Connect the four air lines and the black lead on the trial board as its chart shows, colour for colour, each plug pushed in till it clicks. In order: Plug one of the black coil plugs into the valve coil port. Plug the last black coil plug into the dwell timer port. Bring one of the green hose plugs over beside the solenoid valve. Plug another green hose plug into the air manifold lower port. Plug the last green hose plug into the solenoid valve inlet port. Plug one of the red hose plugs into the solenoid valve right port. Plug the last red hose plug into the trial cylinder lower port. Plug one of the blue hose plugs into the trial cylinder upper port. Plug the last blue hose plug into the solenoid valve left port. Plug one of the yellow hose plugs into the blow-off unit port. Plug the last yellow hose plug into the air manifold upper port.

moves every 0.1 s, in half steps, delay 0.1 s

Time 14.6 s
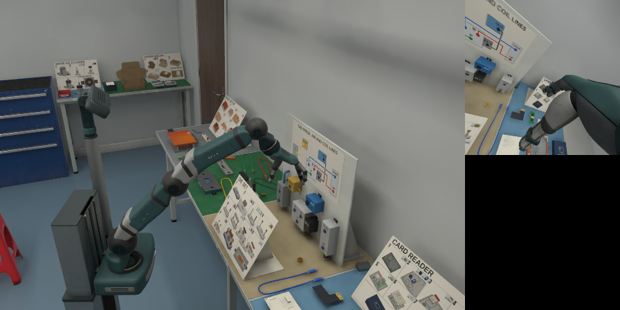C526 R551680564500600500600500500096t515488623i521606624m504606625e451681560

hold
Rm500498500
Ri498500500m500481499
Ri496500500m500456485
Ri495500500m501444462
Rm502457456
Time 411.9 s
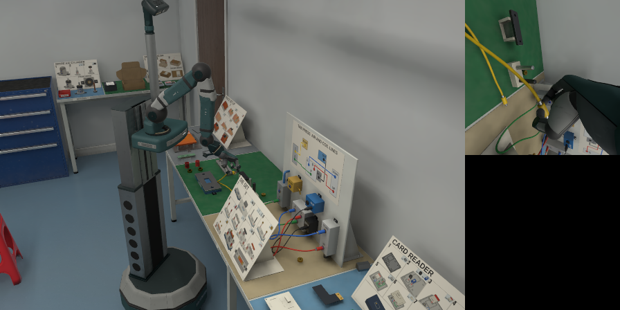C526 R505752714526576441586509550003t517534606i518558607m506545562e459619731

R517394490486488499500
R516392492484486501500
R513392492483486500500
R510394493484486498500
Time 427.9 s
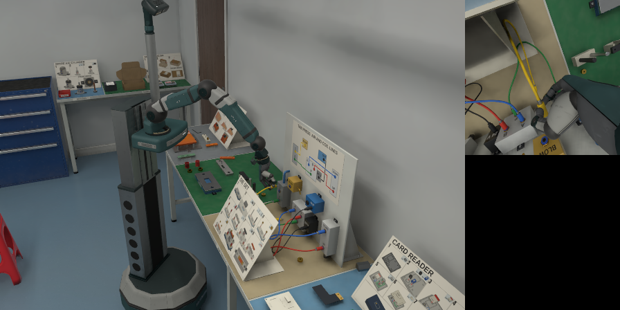C526 R553753672562556445471581551003t520534606i519558607m506546562e472641715

hold
hold
Rt500510495
hold
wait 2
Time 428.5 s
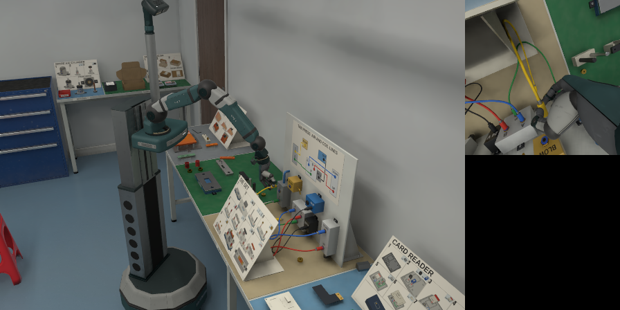C526 R553753672562556445471581551003t520534606i519558607m506546562e471641715

hold
hold
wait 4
R509500491500500503500
R519500484501498506500
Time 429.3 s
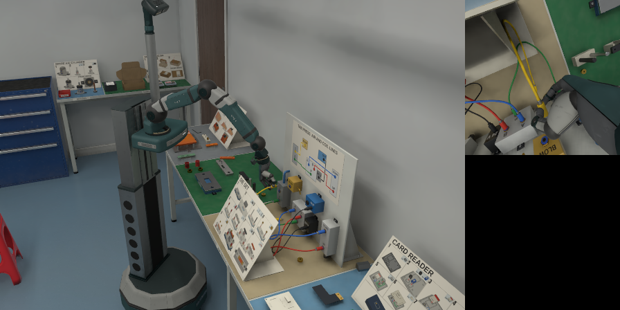C526 R554753672561557445471581551003t519534606i519558607m506546562e472642714

R527502483501496506500t499510495
R535502486501496506500
R539502491501496506500
R537500497500496503500
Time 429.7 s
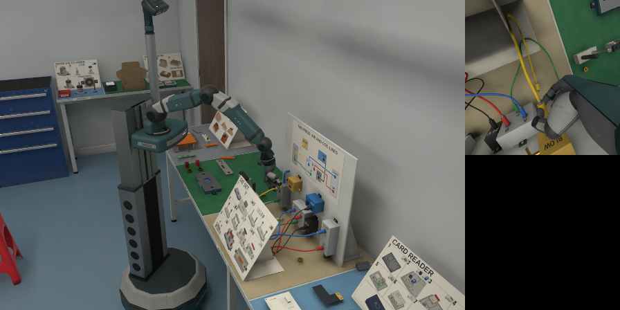C526 R561754669560560447466579551003t518534606i519558607m506546562e475649713

R529500501499496502500
R519498504500496500500
R511498505
R503500502
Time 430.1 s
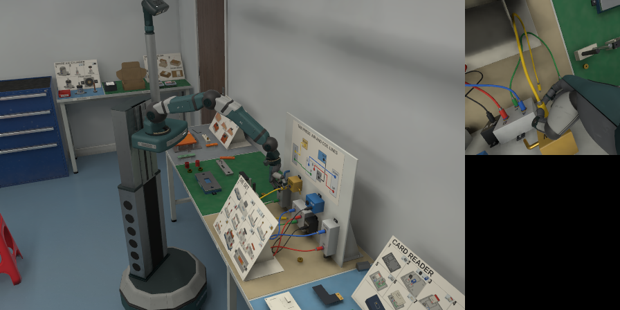C526 R566754669561560449464579550003t518534606i519558607m506546562e477653713

hold
hold
R503498500
R504498498500502500500
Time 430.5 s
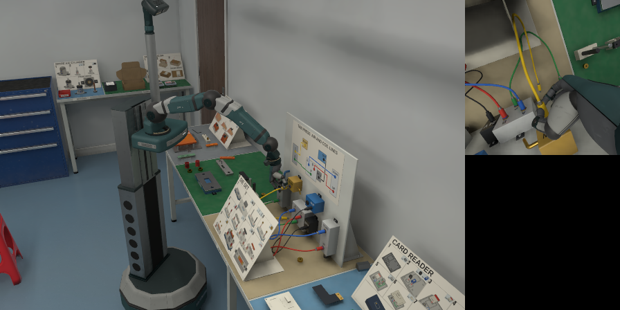C526 R566754669561560449464579550003t518534606i519558607m506546562e477654713

R506498499
R504500501500500500500
R506500502
R506500502
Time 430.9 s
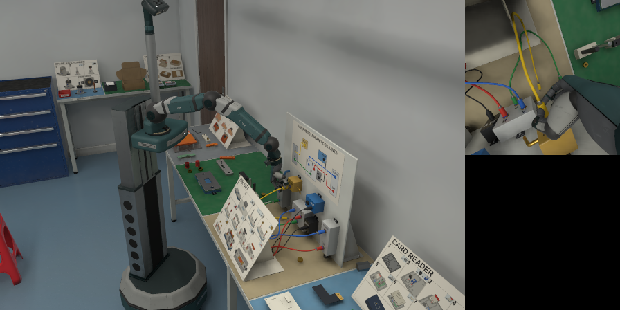C526 R567754669561560448464579550003t518534606i519558607m506546562e477655713

R506500502t500511494i502490494
R506500502t500513493i502488493
Rt500516492i503486492
R504500501t500518490i503484490
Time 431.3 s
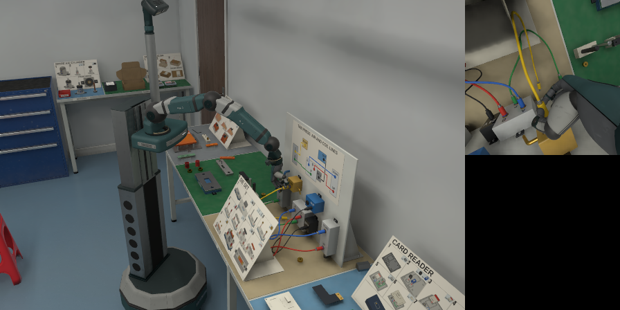C526 R568754669561560448464579550003t519534606i518558607m506546562e477655714

Rt501520489i504482488
Rt501521487i504480486
hold
R506500502
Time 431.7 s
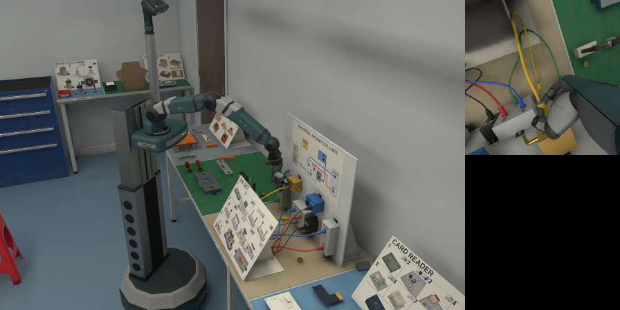C526 R568754669561560448464579550002t519534606i519558607m506546562e477655714

R506500502
R508498503
R509498504500498500500
R509500501
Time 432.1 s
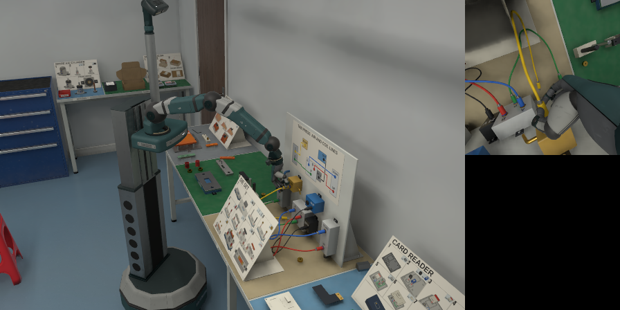C526 R569753670561560449464579550002t519535606i519558607m506546562e478656714

R509500501
hold
hold
hold
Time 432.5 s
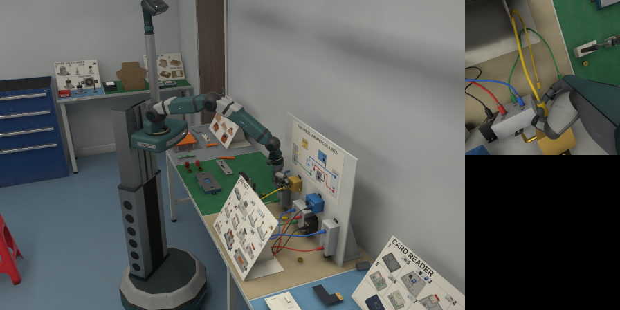C526 R569754670561560449464579550002t519535606i519558607m506546562e478656714

R508498503
R512498504
hold
R515498503
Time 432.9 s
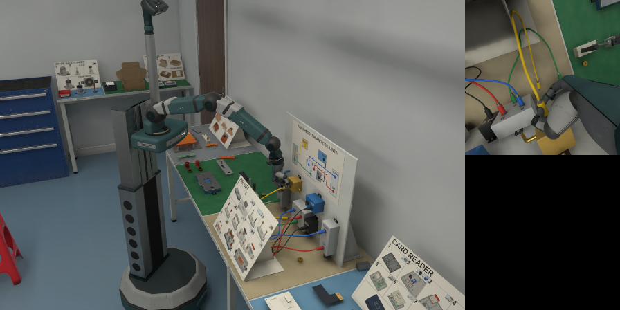C526 R569753670561560449464579550002t520535605i519558607m506546562e478657714

R516498505500498500500
R519498504
R519498504t500521487i503481487
R516498502
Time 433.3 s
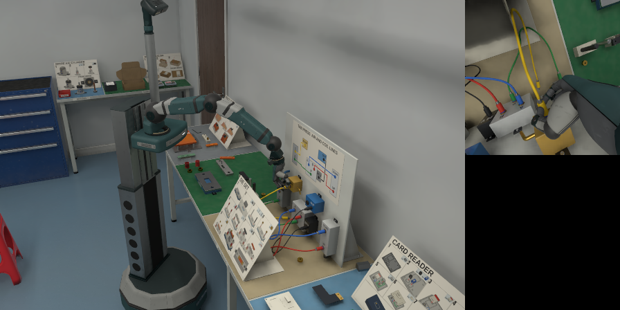C526 R570753671561561449463579550002t520535605i519558607m506546562e479658714

hold
hold
R510500503
R508500503
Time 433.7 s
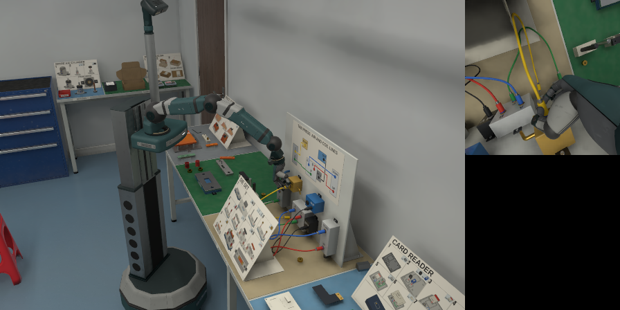C526 R570753671562560449463579550002t520535605i519558607m506546562e479658714

R503500502
R502500501
hold
hold
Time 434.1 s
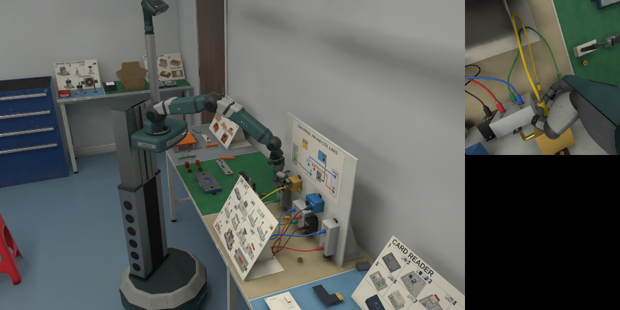C526 R570753671562560449464579549002t520535605i519558607m506546562e478657714

R502500501500500500500
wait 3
Rt500513493i502487493
Rt500502499i500497499
R503502502t500498500i500501500
Rt500496500i500504500
Rt499494500i500507500m500499502
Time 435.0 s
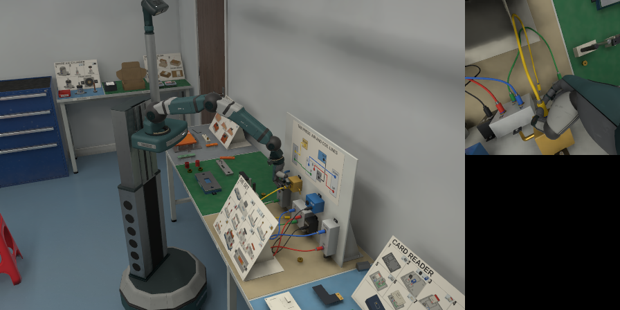C526 R570753671562560449464579549004t521533606i519559607m506546562e478657714

Rt497493501i499508500m500498506
Rt497494501i499505501m500498507
Rt498498500m500499507
Rt499501500m500500506
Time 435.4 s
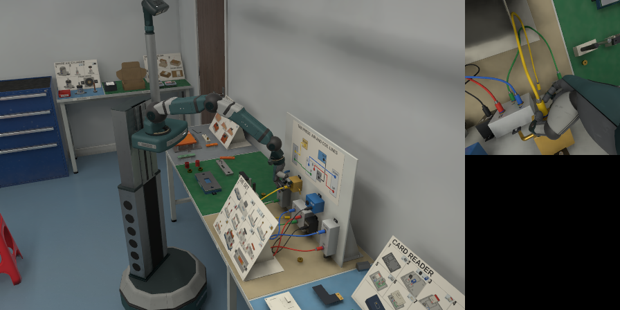C526 R571754671562560449463579549015t518526606i518567608m506543568e478658714

hold
R490494503m500500503
R471480513500502500500
R455468521503508500500
